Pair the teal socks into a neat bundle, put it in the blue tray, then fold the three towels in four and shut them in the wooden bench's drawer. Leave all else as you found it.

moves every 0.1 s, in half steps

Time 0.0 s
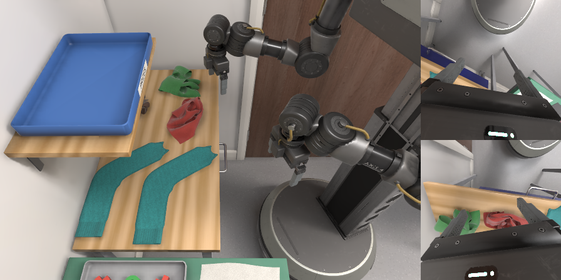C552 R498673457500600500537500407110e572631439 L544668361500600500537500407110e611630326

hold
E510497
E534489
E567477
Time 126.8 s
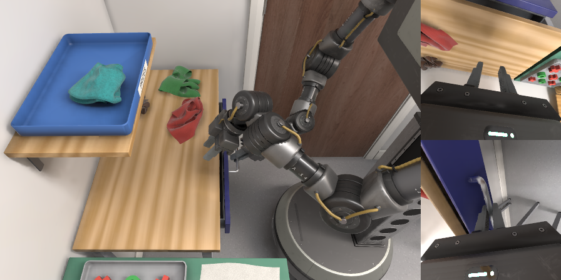C552 R513718401428569501569572500009e589651458 L490662370447585499500499400035e569642321

R544502499
R544502499497502494500
R544502497
R544502497497500494500
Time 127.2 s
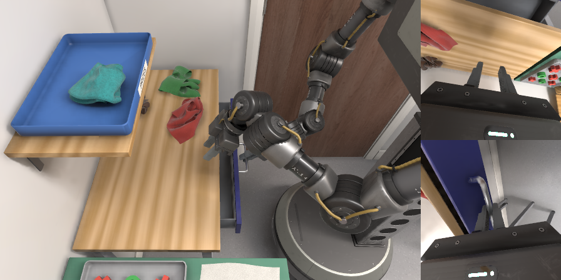C552 R521718402429571501571571500009e593652460 L490662370447585499500499400035e569642321

R542502497
R540502498498500496500
R536502498498500496500e509502507
R534502496497500494500
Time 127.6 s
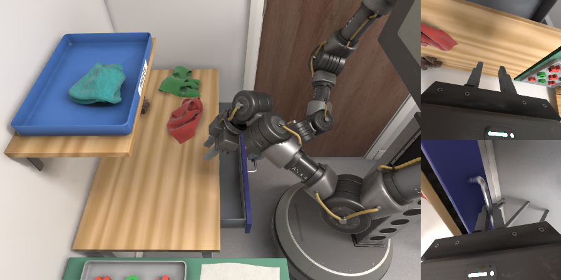C552 R530718402431572501572569500009e596653462 L490662370447585499500499400035e569642321

R528502497
R524502497498502496500
R518502496498502496500
R514502496
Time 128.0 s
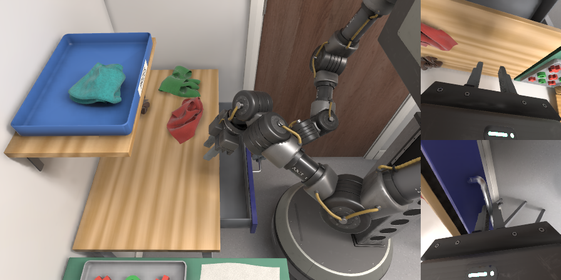C552 R533718402432573501573568500009e597653462 L490662370447585499500499400035e569642321

R508502497498500496500
L500500500
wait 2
R508502497498500496500 L500500500
R512502497497500494500
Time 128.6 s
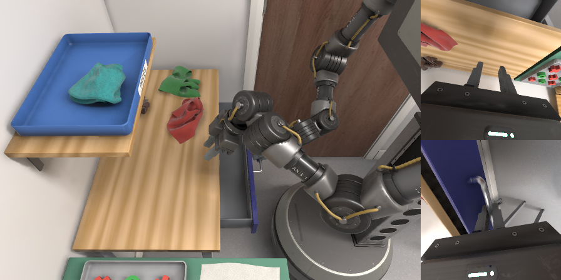C552 R534718402433574501574567500009e597653463 L490662370447585499500499400035e569642321

R520502496497502492500
R526502497497502490500
R534502496497500490500
R538502496497500490500
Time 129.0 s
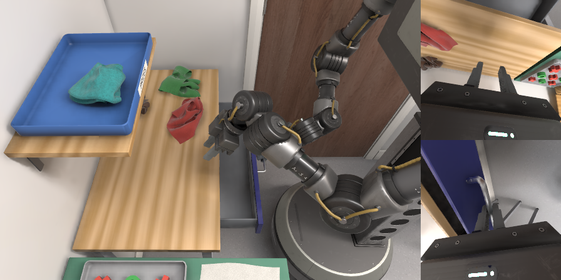C552 R539719402437577501577563500009e599653464 L490662370447585499500499400035e569642321

R542502495497502488500
R546502495499502488500
R546502495497500488500
R546502495497500488500
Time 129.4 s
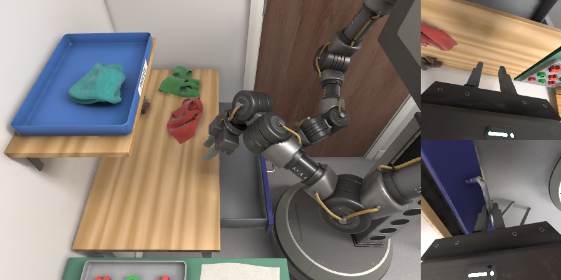C552 R547719402442582501582558500010e601654464 L490662370447585499500499400035e569642321

R544502495497502488500
R542502495497502488500
R536502494497502490500
R534502494497500490500
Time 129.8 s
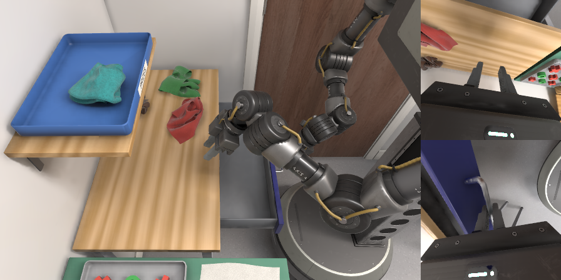C552 R555719402447585502585553500009e603654465 L490662370447585499500499400035e569642321

R530502495497500492500
R526502495497502492500
R523502493
R523500493497502494500
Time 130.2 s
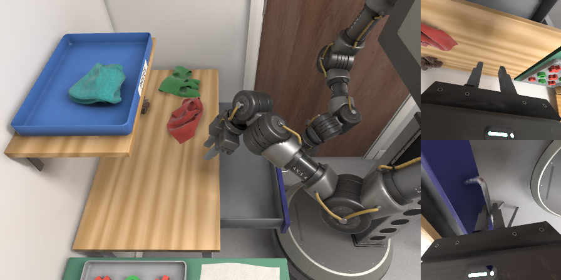C552 R560719402451587502587549500009e604654465 L490662370447585499500499400035e569642321

R521500494497502492500
R519500494
R519500494497502494500
R517500494
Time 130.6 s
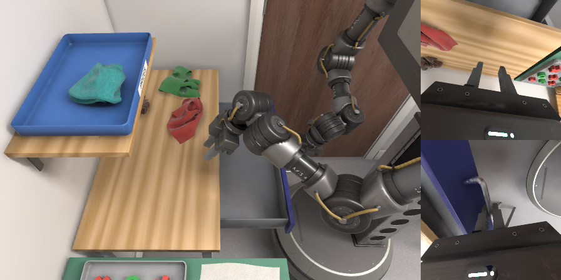C552 R563719402453588502588547500009e605654465 L490662370447585499500499400035e569642321

R513500493495500494500
R509500493
hold
R505500493498502498500
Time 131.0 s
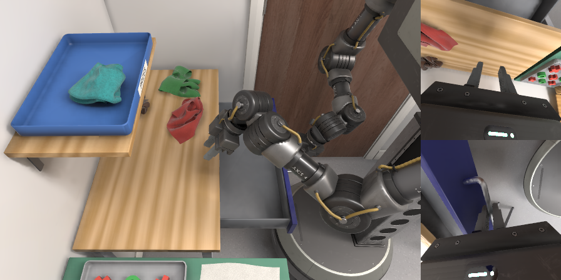C552 R565719402455589501589545500009e605654465 L490662370447585499500499400035e569642321

hold
hold
R505500493
R507500493498502496500
R511500493
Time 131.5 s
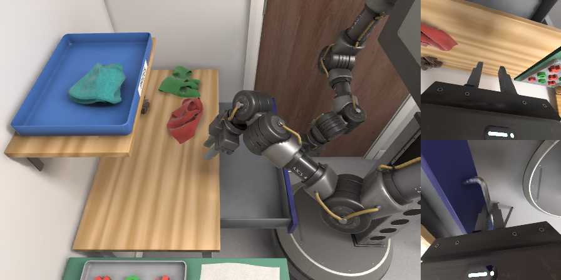C552 R565719402456590502590544500009e605654465 L490662370447585499500499400035e569642321

R515500494498502496500
R519500494498502496500
R521500494497502494500
R521500494e504500504
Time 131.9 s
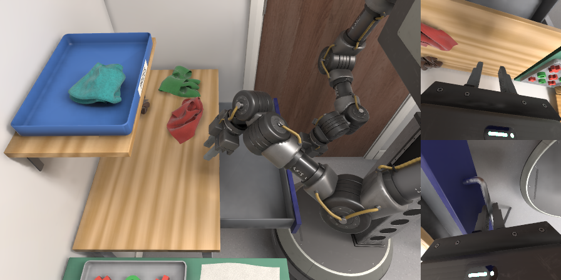C552 R568719402457590502591543500009e606655465 L490662370447585499500499400035e569642321

R523500493495502494500e504500504
R529500493e508502503
R533500492497500494500e514502500
R535500492497500492500e516502502
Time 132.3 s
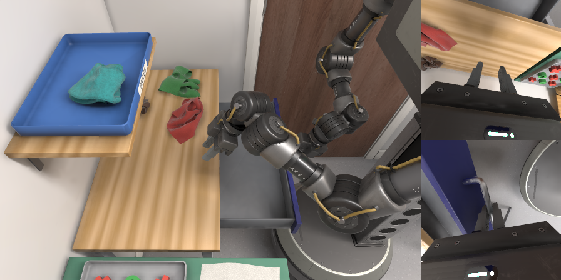C552 R568719402458591502591542500009e604654465 L489663370448585499500499400035e569642321

R537500492
hold
hold
hold
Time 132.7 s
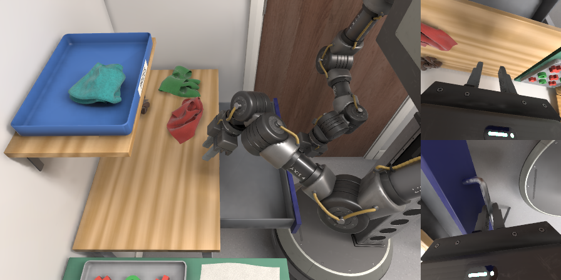C552 R568719402459591501591541500009e605654465 L489663370448585499500499400035e569642321

hold
R535500492
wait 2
R533500492
R529500493
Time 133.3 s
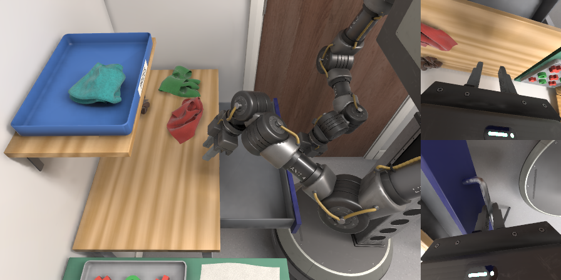C552 R568719402459591501591541500009e605654465 L489663370448585499500499400035e569642321

R527500493
R523500493
hold
hold
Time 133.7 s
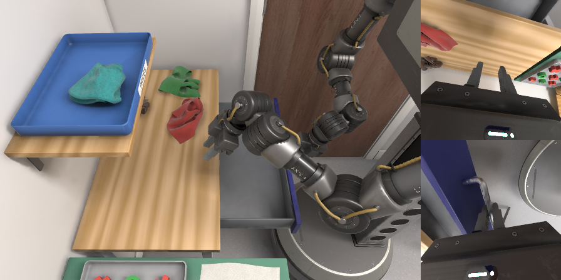C552 R568719402459591501591541500009e605654466 L489663370447585499500499400035e569642321

R521500494
R517500494
R513500493
R511500493498502496510
R511500493498502496504
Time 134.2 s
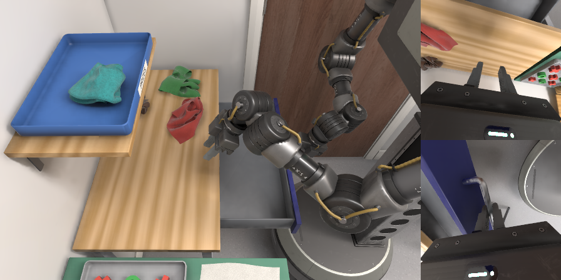C552 R568719402460592501592540500009e606654466 L490662370447585499500499400035e569642321

hold
hold
R506502499500500500514
R506502499500500500500
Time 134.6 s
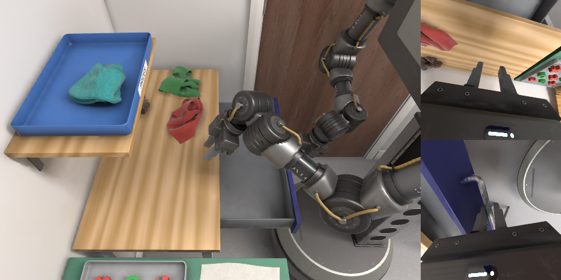C552 R569719401460592501592540499014e606654466 L490662370447585499500499400035e569642321

hold
hold
hold
hold
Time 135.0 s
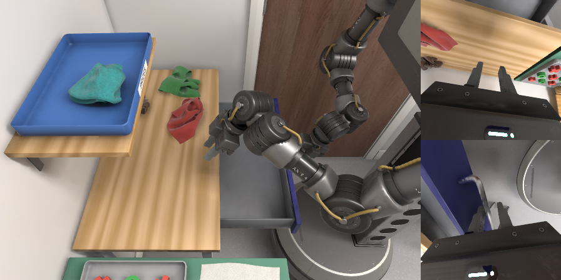C552 R569719401461592501592539499028e607655466 L490662370447585499500499400035e569642321

R500498500
R502492500
R504486500
R510478497e449492492
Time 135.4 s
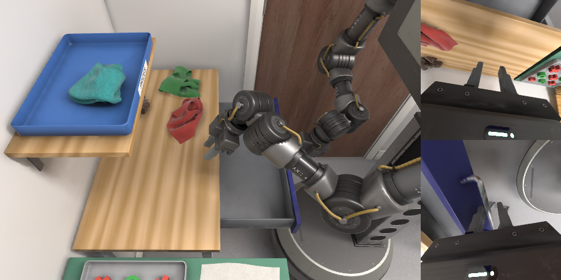C552 R570718401461592501592539499028e604654465 L490662370447585499500499400035e569642321

R511472493498500500500e400476483
R513468493e348454470
R514464500e330432456
R515462508e357428447
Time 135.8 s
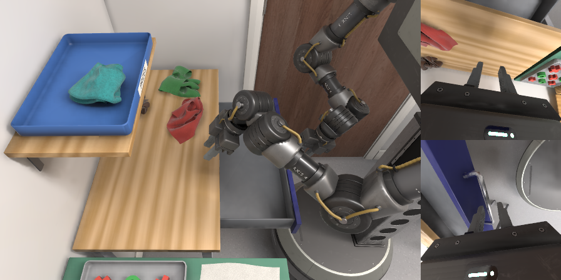C552 R573711399460592499592540499028e577645459 L490662370447585499500499400035e569642321

R515460508e396436453
R517464506502500498500e434454469
R512472503e462470484 L502498500500502500500
R508482503e481484496
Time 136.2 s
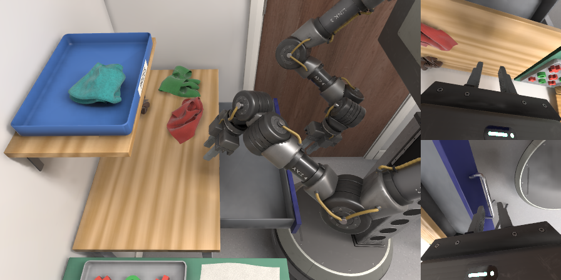C552 R576704401461592500592539499028e560634451 L490662370447585499500499400035e569642321

Re494494501
hold
hold
R498498502502502502503e496498502 L502502500502500500500
